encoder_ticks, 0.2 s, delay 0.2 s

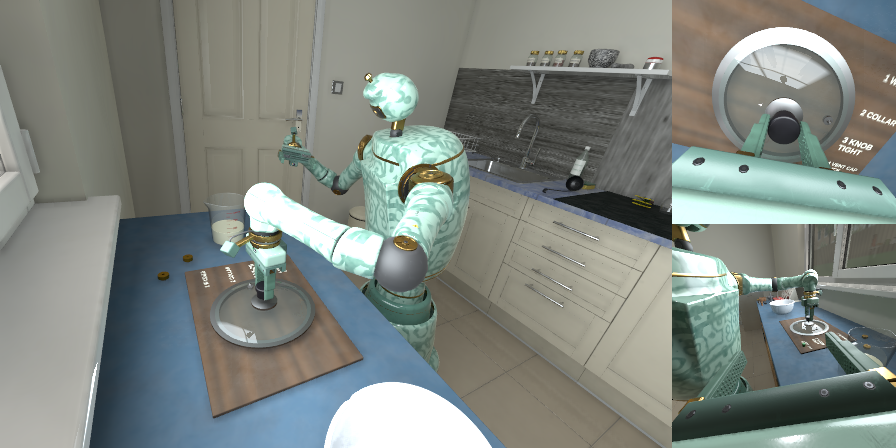R joints 24 42 18 117 -82 110 -94, 401 -244 232, -6 99 -10, 99 7 14, 110. L joints 92 60 -75 108 -135 117 32, 514 309 77, 0 0 -100, 41 -91 0, 39. Torso joints 184. Base. Camera 514 903 526, -22 -88 -42, -98 19 12
2325,2532,2254,3379,1112,3298,979,110,3092,2731,1199,3275,516,3374,2409,39,184,0,0,2048

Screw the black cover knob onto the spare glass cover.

2325,2532,2254,3379,1112,3298,978,110,3084,2732,1200,3276,515,3365,2413,29,184,0,0,2048
